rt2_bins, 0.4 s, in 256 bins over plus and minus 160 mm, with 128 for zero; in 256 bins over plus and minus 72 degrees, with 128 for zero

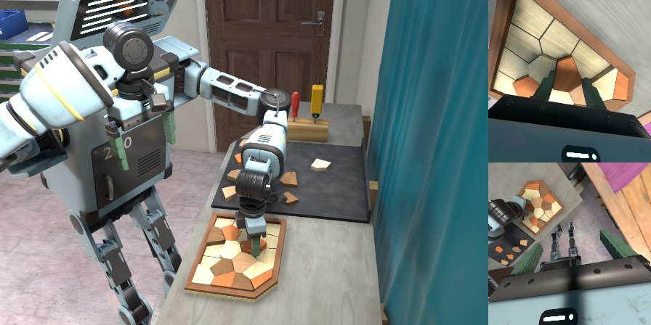R 399 -167 447, 0 0 -100, 0 -100 0, 110. L 469 72 46, -1 1 -100, 77 -64 -2, 52. Base. Camera 998 -584 877, -54 64 -55, 78 63 -3

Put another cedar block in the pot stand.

0 128 128 128 128 128 128 0 125 127 125 128 128 128 147 128 128 128
